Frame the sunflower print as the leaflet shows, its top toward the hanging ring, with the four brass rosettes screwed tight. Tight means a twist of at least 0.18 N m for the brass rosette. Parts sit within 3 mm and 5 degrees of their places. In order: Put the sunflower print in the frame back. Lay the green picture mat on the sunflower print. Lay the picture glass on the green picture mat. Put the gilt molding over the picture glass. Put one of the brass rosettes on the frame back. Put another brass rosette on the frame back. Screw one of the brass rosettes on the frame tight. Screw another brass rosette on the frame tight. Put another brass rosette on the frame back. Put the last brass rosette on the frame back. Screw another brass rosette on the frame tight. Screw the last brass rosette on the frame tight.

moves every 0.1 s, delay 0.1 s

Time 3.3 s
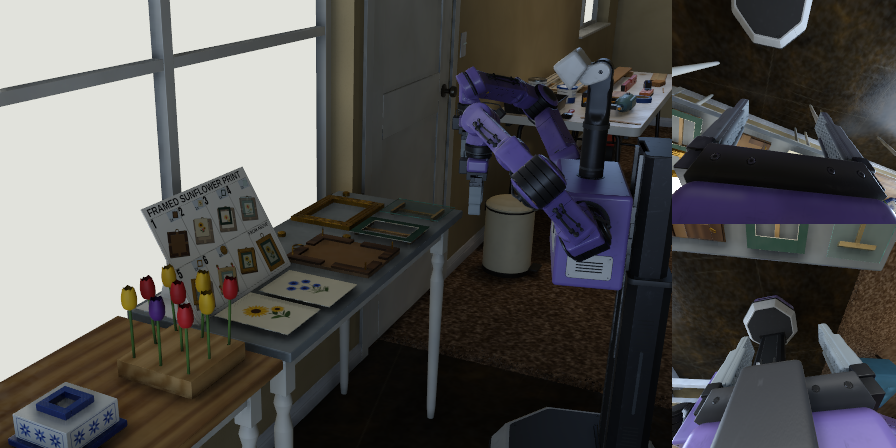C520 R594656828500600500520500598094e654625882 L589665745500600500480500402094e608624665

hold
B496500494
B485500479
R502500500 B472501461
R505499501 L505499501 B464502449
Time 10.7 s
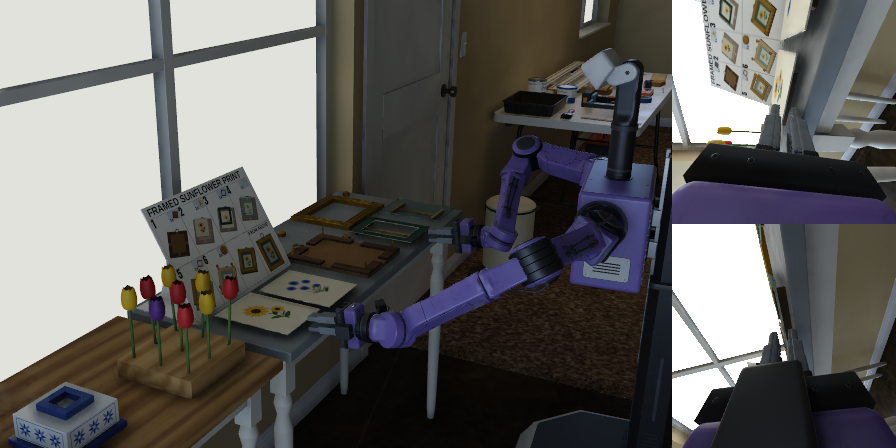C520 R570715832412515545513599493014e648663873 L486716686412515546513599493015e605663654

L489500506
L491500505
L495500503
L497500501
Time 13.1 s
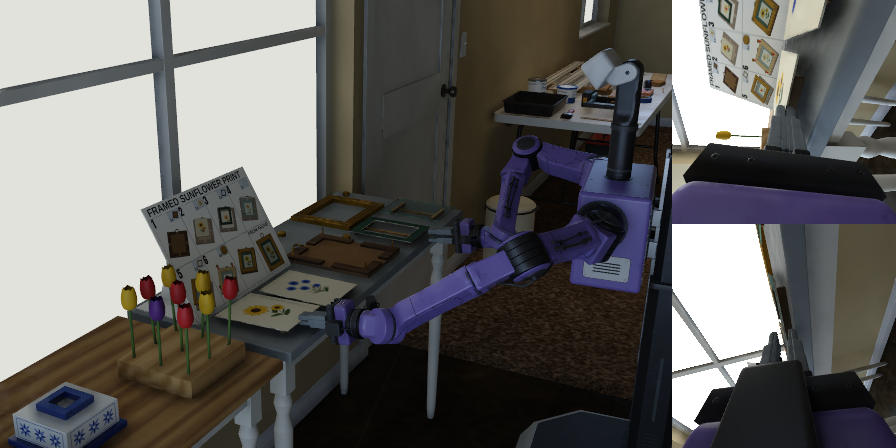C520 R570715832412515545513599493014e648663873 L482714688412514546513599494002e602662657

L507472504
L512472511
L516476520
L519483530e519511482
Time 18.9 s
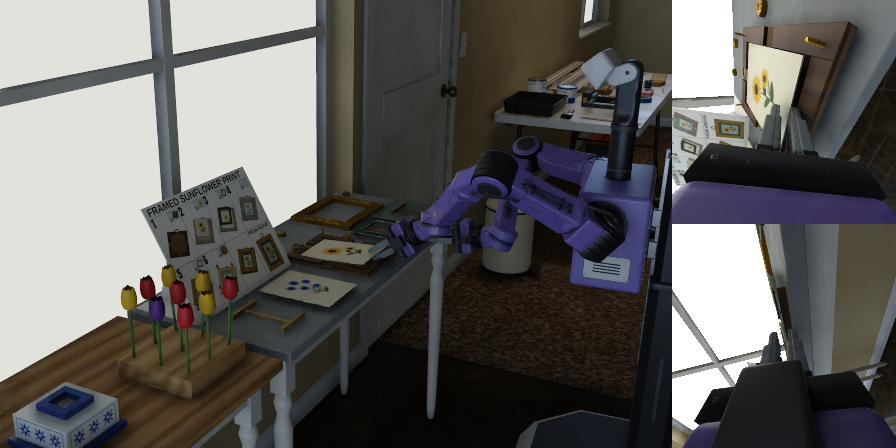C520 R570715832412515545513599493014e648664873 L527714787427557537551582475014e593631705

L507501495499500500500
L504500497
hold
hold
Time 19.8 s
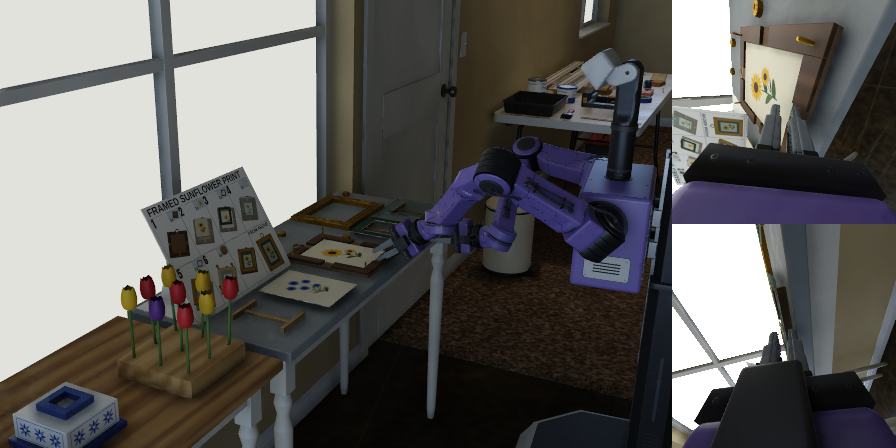C520 R569715833412515545513599493014e648664873 L529713786427557537551582474014e594630704

R487501508 L510482479502495492500
R488501507 L513483467503492487500
R490501505 L516485453504488481500
R492501504 L518488441505484476500
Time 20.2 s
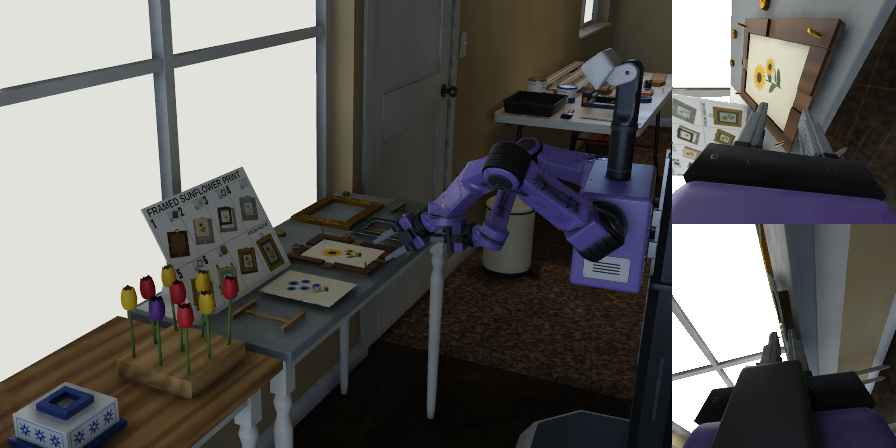C520 R564715836412515545513599493014e648665874 L533707779430562534559578479045e598624697

R494500502 L521491434505481473500e527493444
R497500501500500500486 L523493430505479472500e526502441
L526495429503478472500
L527496429502477472500
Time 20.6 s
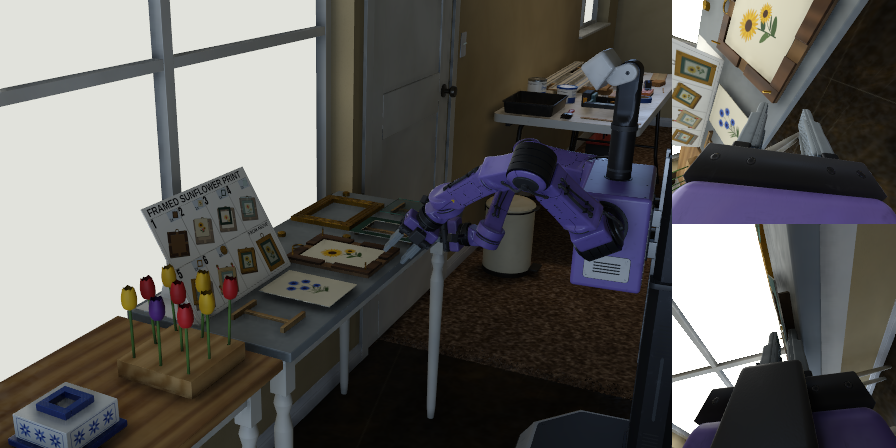C520 R561715837412515545513599493002e648665874 L541702753448582524585553504045e611621673

L526498436500478475500
L524500443499480478500
L523500447497482481500e512534461
L524500443496480481500e504570449
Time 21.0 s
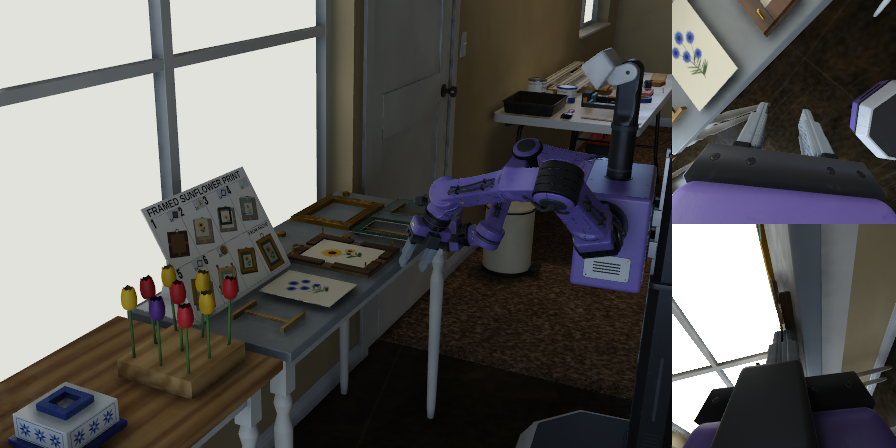C520 R562715837412514545513599494002e648665874 L551701731468594515592526528045e620628658

L526500437495478480500
L525501436494477480500
L524501442493478482500
R500501501 L520500456494483486500
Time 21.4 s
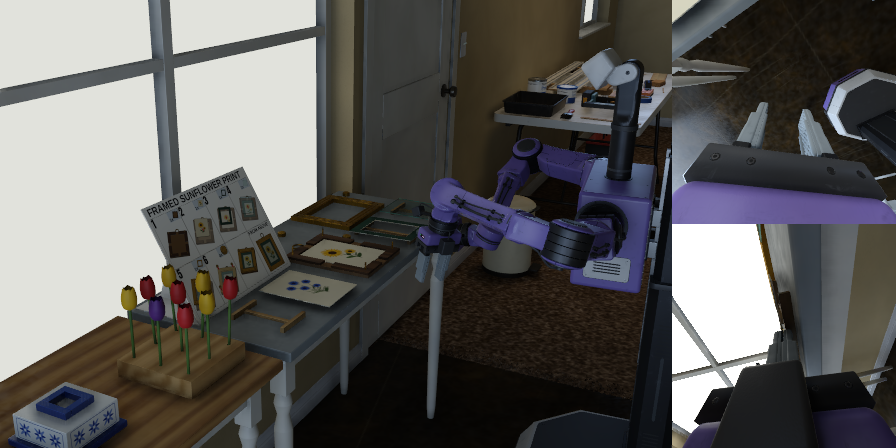C520 R561715836412514545512599494002e648665874 L561701709489599506586507551045e621661642

L514500469495488490500
L508501482496493494500
hold
hold
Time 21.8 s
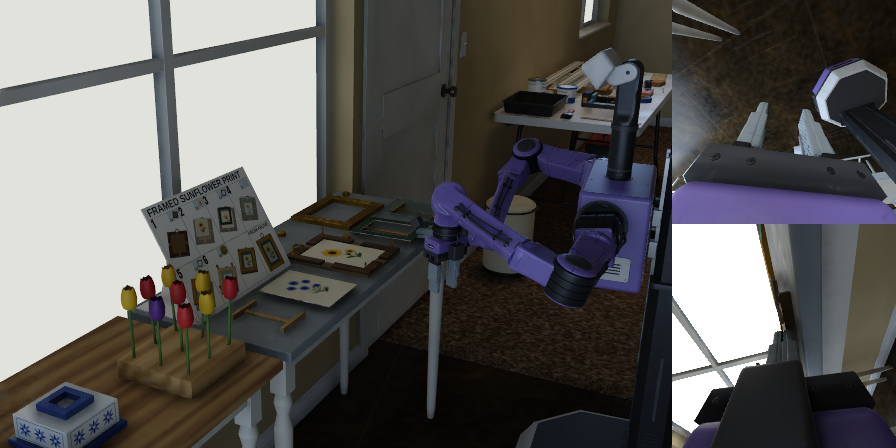C520 R561715837412514545512599494002e648665874 L566701699499600501579500562045e623669641

hold
hold
hold
hold
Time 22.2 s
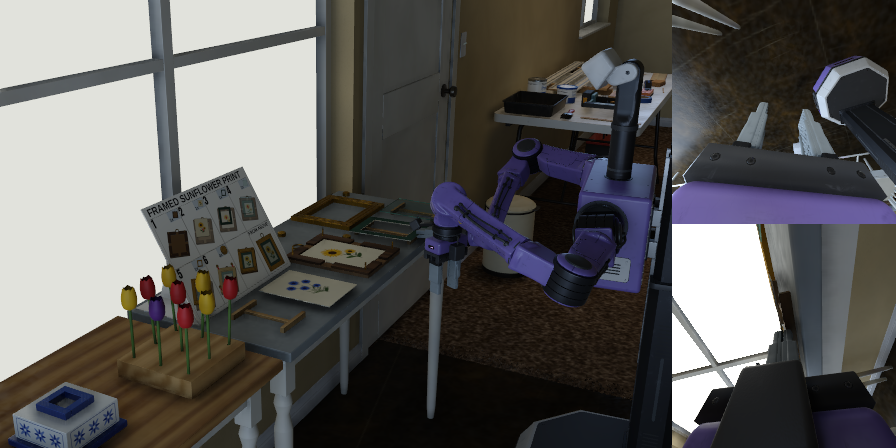C520 R561715837412514545512599494002e648665874 L566701699500600500578500562045e623669641

R500502500 L499500499
hold
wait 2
R500499500
R500496500
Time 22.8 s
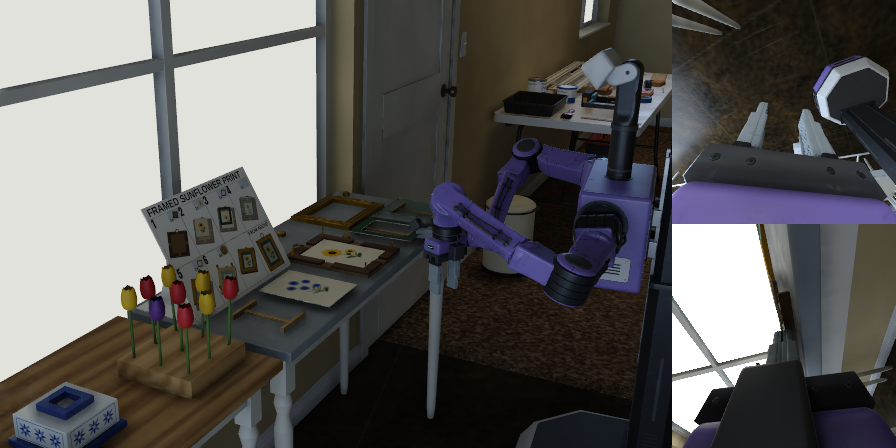C520 R561715837412514545512599494002e648665874 L566701698500600500578500562045e623669641

R500490500
R501484500
R501478497
R500473493e503489501
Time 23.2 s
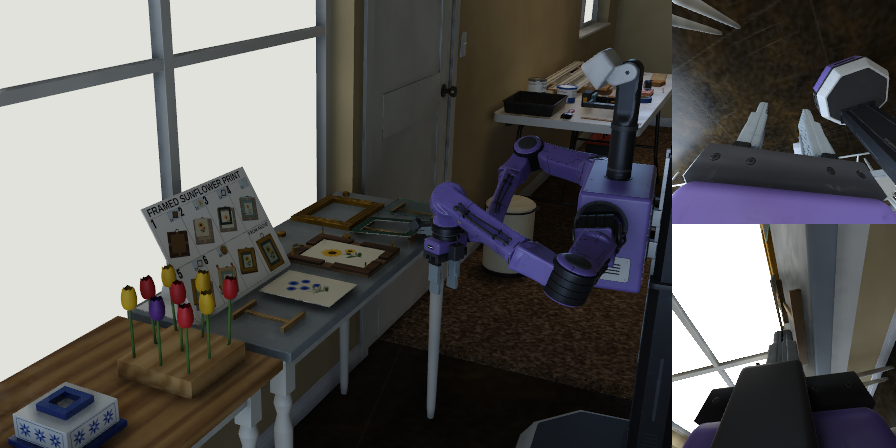C520 R562710836412515545513599493001e649662875 L566701698500600500578500562045e623669641

R496472485
R490475476
R481482465500500499500 L500500500
R474489457
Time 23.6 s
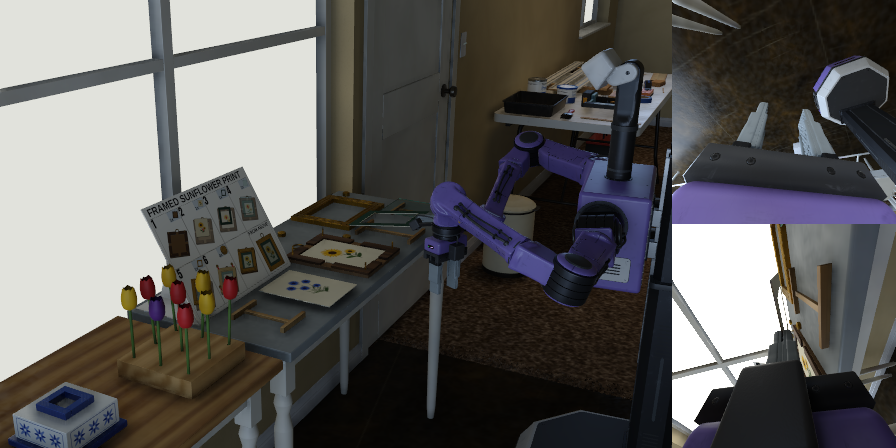C520 R560702830412515545513599493001e648659873 L566700698500600500578500562045e623669641

R468494450
R466497448e467508454
R465499447e470513452
R465499448499500499500e474516451
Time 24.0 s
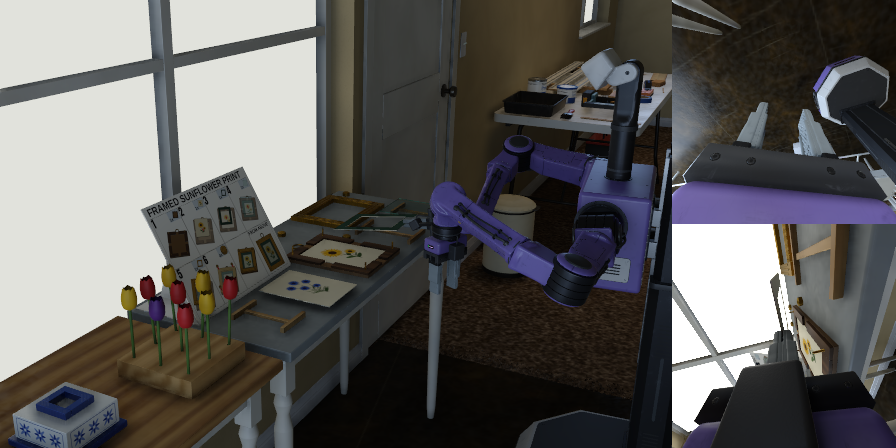C520 R547699810412516545514599493001e634661853 L566700698500600500578500562045e623669641

R466501451
R467503457499499499500
R470506465499499499500
R472508473499499499500
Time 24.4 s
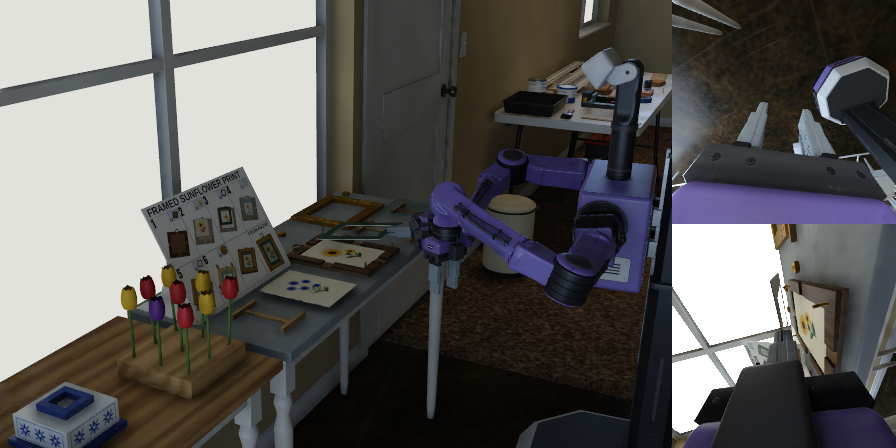C520 R535700793413518545516598492001e627666836 L566700698500600500578500562045e623669641

R477510481499499498500
R481510488
R487509493
R491506497
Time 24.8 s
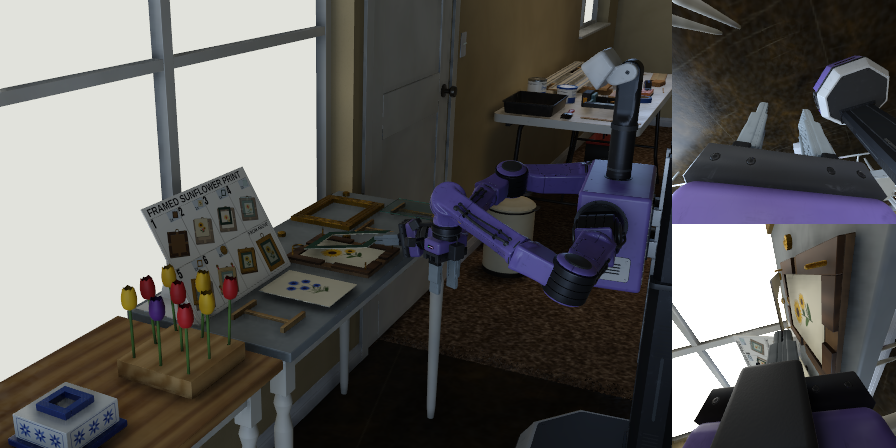C520 R528703788413520545518598491001e626670828 L566700698500600500578500562045e623669641

R495503499500499500500
hold
hold
R500501500
hold
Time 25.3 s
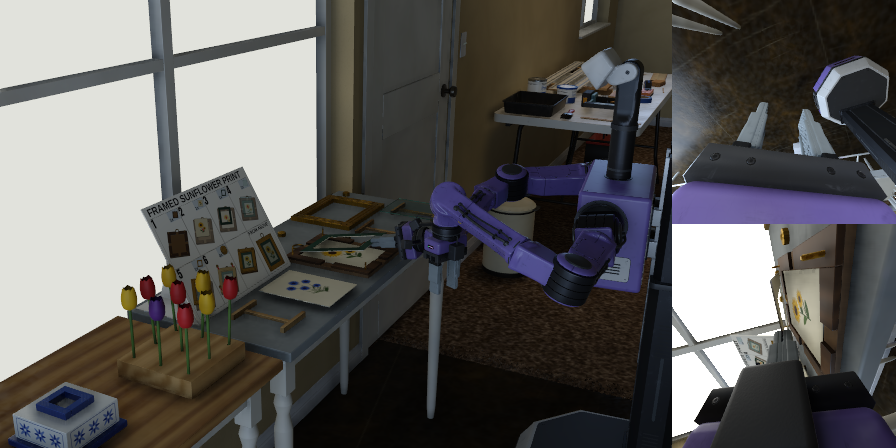C520 R526704787413520544518598491001e626672825 L566700698500600500578500562045e623669641

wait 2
R500502500
R500504501
R500506501
R499507501499500500500
R499507501
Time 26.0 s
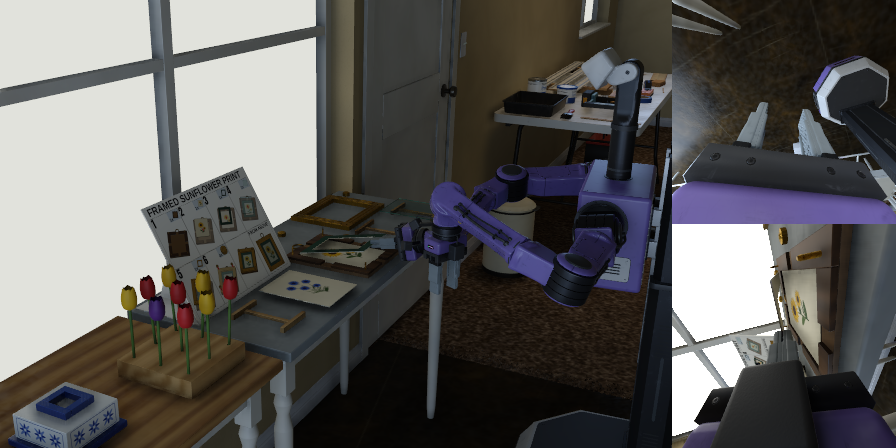C520 R526705787413520544518598491001e626673825 L566700698500600500578500562045e623669641

R498506502
hold
R498502501500500500513
R499502500500500499500
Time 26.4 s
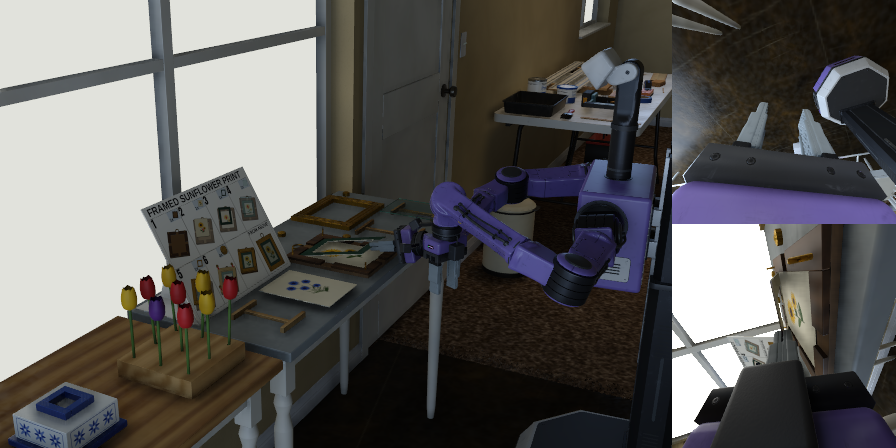C520 R525707788413520544518598490001e626674825 L566700698500600500578500562045e623669641

R500503500499500498500
R501503500498500497500
R501503500497500496500
R500503500497500495500
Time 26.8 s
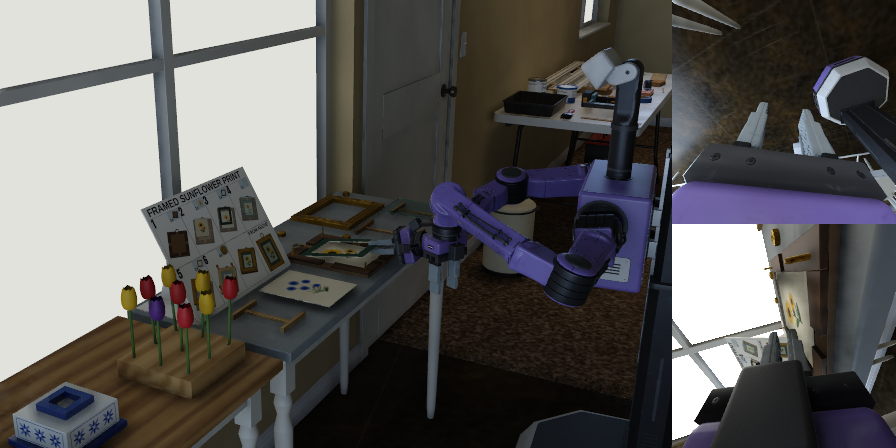C520 R525708788413523544520597490014e626674825 L566700698500600500578500562045e623669641

R500504500497500494500
R500506501495500491500
R500508500493500488500
R500509500492500485500
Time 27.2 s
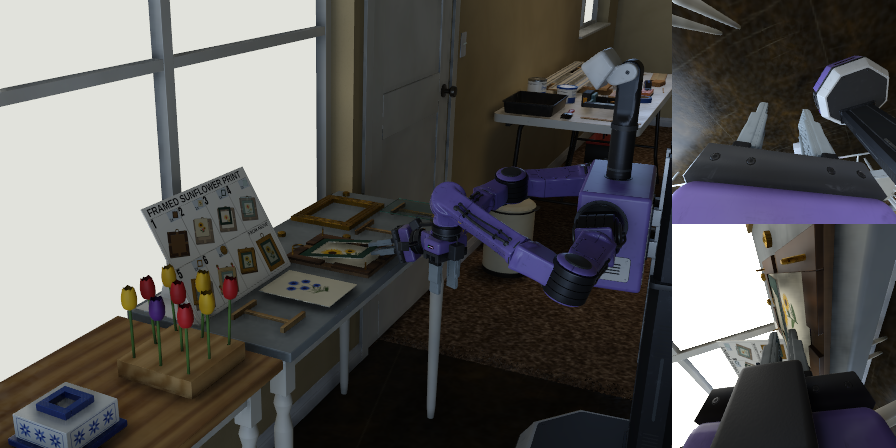C520 R525709788415531543528595486014e626674825 L566700698500600500578500562045e623669641

R501510500492500485500
R502509499492499486500
R503508499493499488500
R506505498496500492500
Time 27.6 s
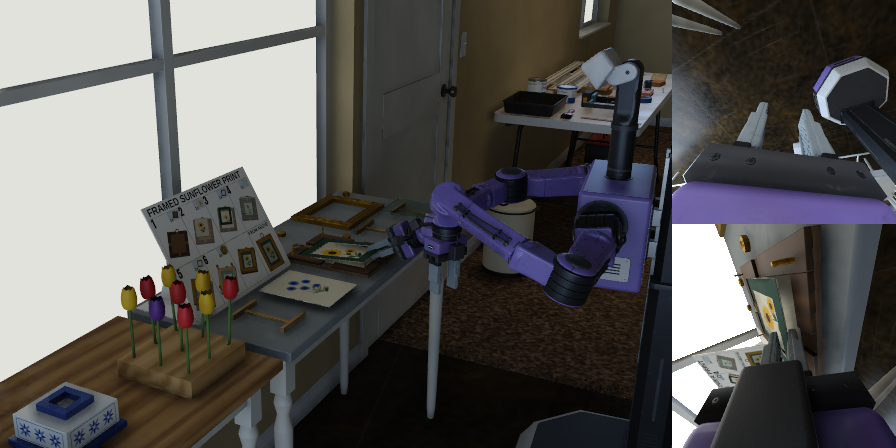C520 R526713787424552538547585476014e626674826 L566700698500600500578500562045e623669641

R508502497
R508500496e500501502
R507500496
hold
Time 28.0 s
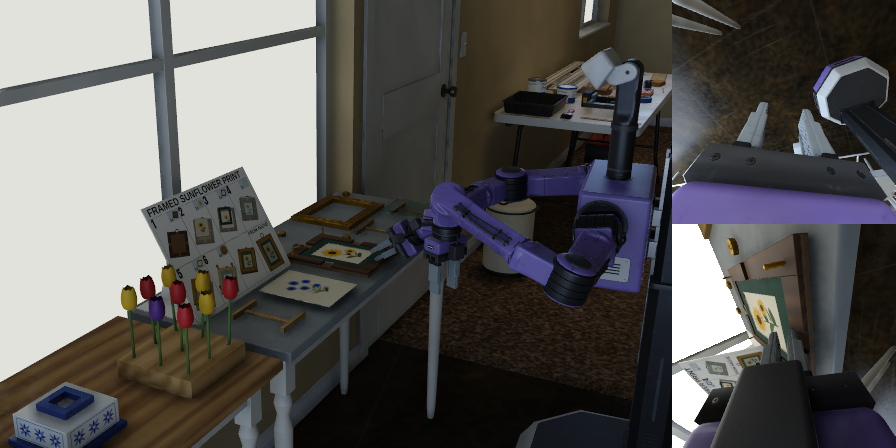C520 R528713786427557537551582474014e626674826 L566700698500600500578500562045e623669641

hold
hold
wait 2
R502498499
R503494499
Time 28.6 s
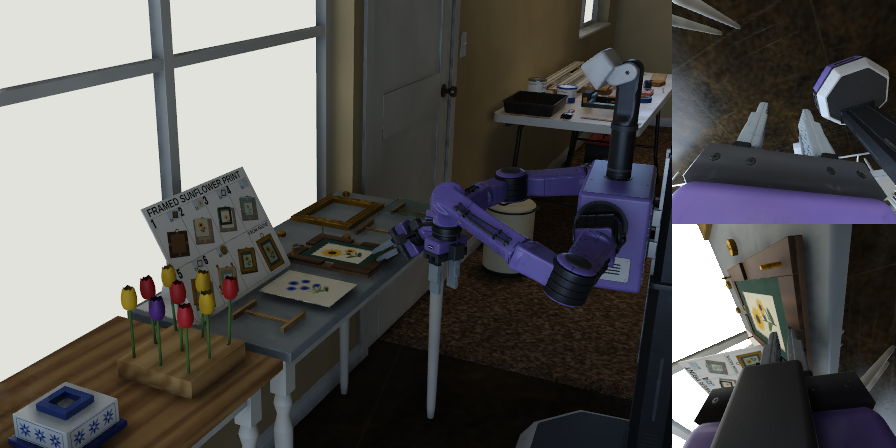C520 R529713786427557537551582474014e626674827 L566700698500600500578500562045e623669641

R506489500
R510485504
R519485513501500502500
R527487525502500503500
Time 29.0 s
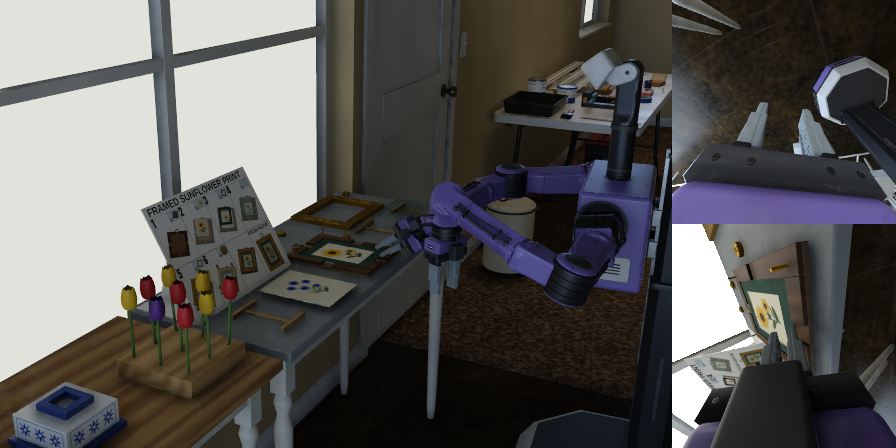C520 R532709786426557537551582474014e626672829 L566701698500600500578500562045e623669641

R537493539503500505500
R544498549504501506500e521489561
R548501556504501507500e528493564
R550503559504501507500
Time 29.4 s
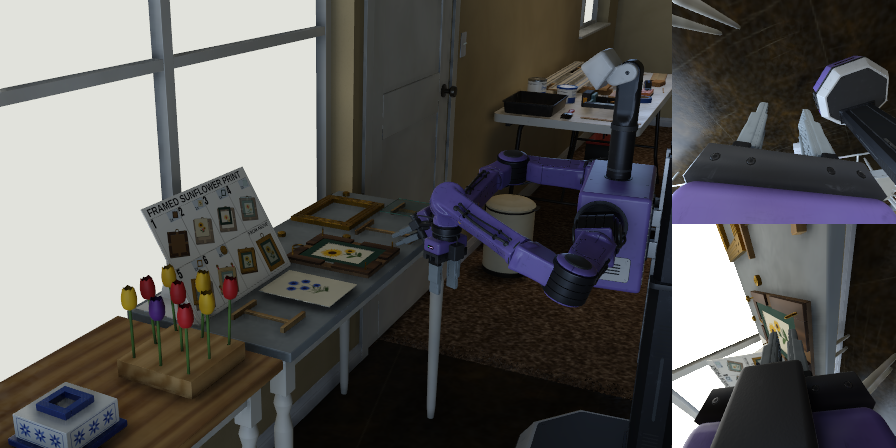C520 R547706803422549539544587478014e633667853 L566701698500600500578500562045e623669641

R550503560504501508500
R550503560504502507500
R549504560505502507500e549496551
R547504560505501507500
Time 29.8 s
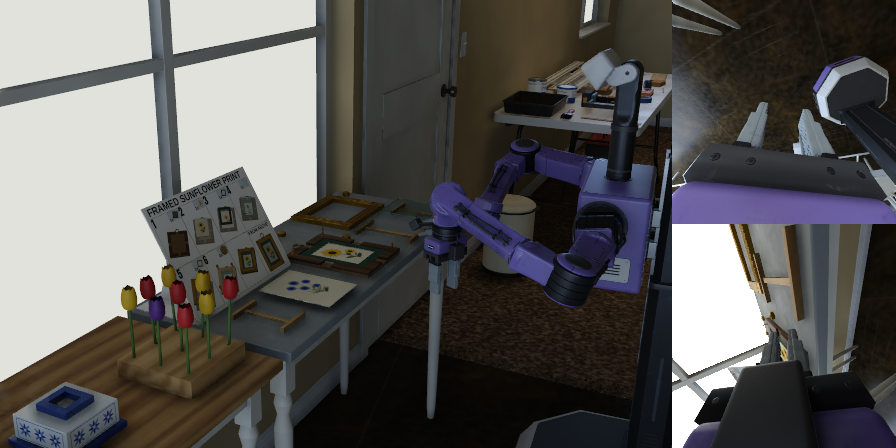C520 R563707822418540541536592481014e644664869 L566700698500600500578500562045e623669641

R545506560505501507500
R543506560504501508500
R542506560504501508500
R542506559504501508500e578514526
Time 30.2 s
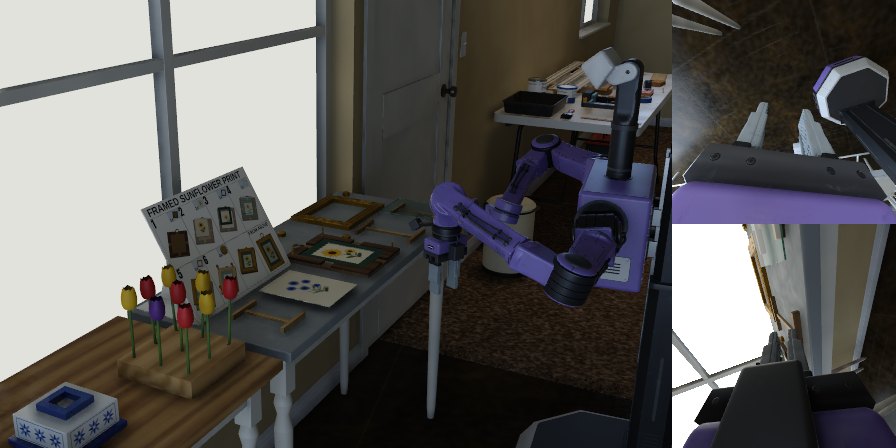C520 R578708844415530543526595486014e665665886 L566700698500600500578500562045e623669641

R542506559504501507500
R540507557504501507500
R533508552504501506500
R523509545503501505500
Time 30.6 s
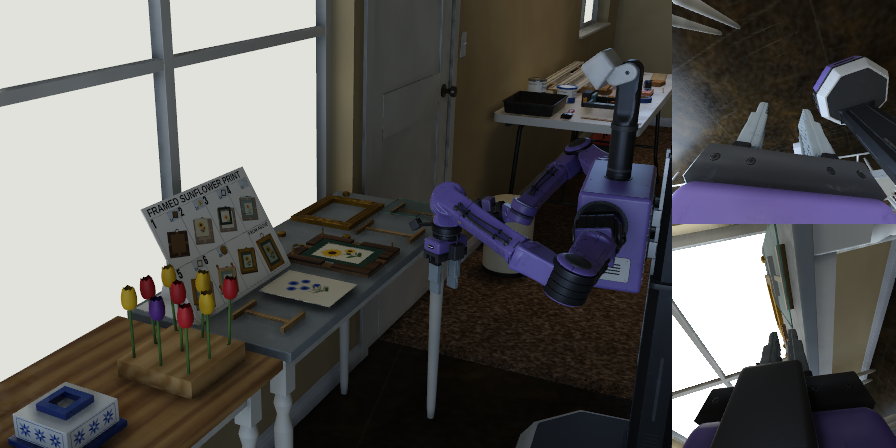C520 R593710866413520545517598490014e695669894 L566700698500600500578500562045e623669641

R510510535502501503500
R500510525502500502500
R495508514501500501500 L500501500
R495505507
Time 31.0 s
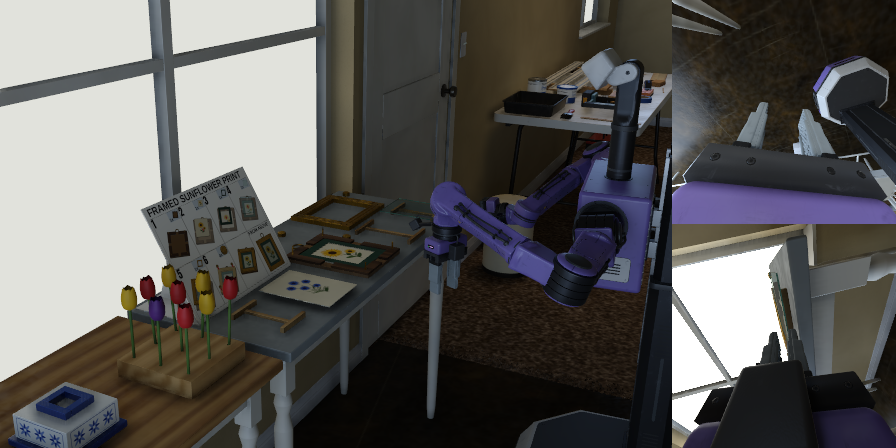C520 R596714878412515546513599493014e709672893 L566700698500600500578500562045e623669641

R496503502
R498502501
hold
hold
